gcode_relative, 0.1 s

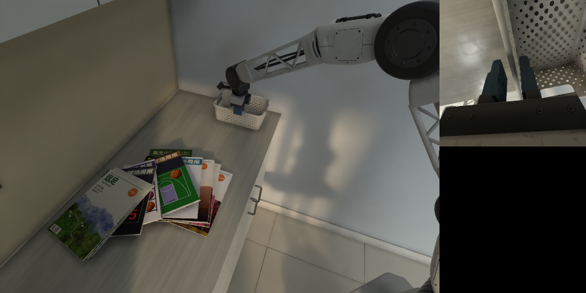R 934 151 104, 8 -7 -99, 70 -71 11, 22. Camera 100 603 781, 66 -28 -69, -39 -92 1

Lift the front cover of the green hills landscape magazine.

G91 G1 X-4.6 Y7.6 Z18.3 A0.2 B0.4 C0.0 S38.5
